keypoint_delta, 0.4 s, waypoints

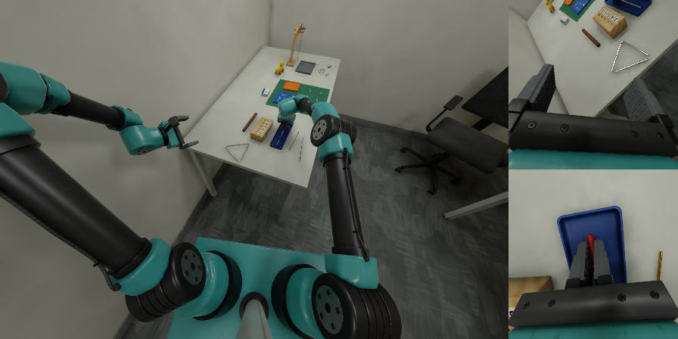R 200 723 819, 17 91 39, 92 0 -40, 7. L -267 495 518, 65 38 66, 33 64 -69, 94. Camera 748, 0 83 55, 100 0 0

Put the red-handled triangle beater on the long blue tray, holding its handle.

R499500500485499509519499493 L500500500
